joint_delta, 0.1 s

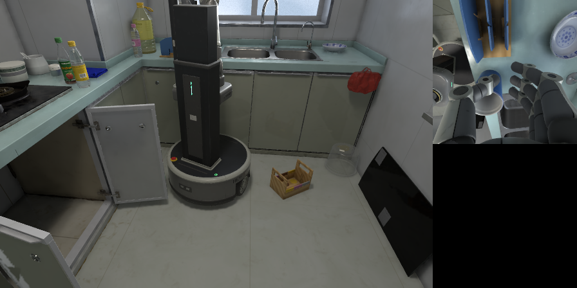R joints -28 19 30 64 -52 119 -1, 430 407 1022, 6 1 -100, 96 27 6, 21, tips 0 -23 175, 30 21 178, 0 21 178, -30 20 178. Torso joints 458. Base. Camera -1214 -765 1253, 73 42 -54, 50 -87 0

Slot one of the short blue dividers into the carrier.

R429567503430458520519500
